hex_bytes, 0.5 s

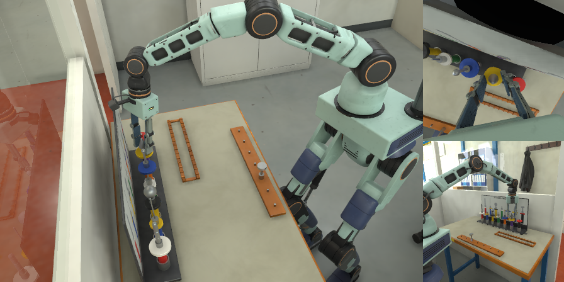R -250 810 895, -10 99 -10, -75 -1 66, 41. Base. Camera 946, -3 67 74, 100 4 0

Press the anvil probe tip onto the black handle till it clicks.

7227E076A800800800B3A800800800
